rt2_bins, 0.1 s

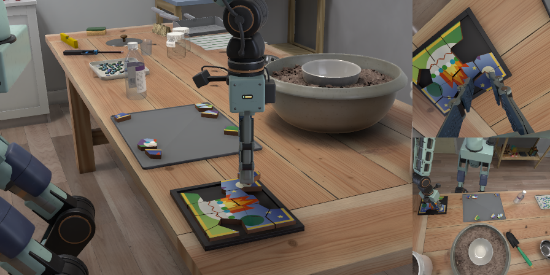R 530 -205 61, 0 0 -100, 13 99 0, 35. Base. Camera 359 -1178 510, 9 93 -37, 99 -11 -3

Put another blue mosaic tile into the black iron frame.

0 129 126 126 128 128 130 207 128 128 128
